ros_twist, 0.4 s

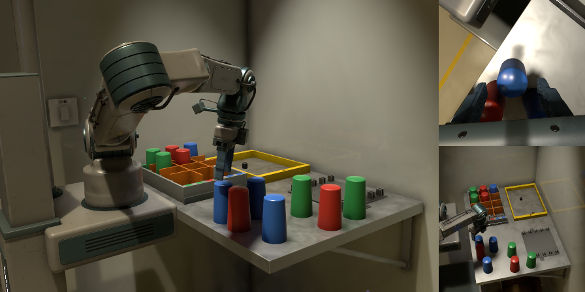R 285 -159 130, -11 13 -99, 76 65 0, 65. Base. Camera -288 -1002 413, 54 81 -21, 83 -56 -3

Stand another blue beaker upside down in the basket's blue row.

twist: {linear: {x: -0.001, y: 0.000, z: -0.071}, angular: {x: 0.00, y: 0.00, z: 0.00}}
gripper: {position: 0.065}
cmd_vel: {linear: {x: 0.000, y: 0.000}, angular: {z: 0.000}}
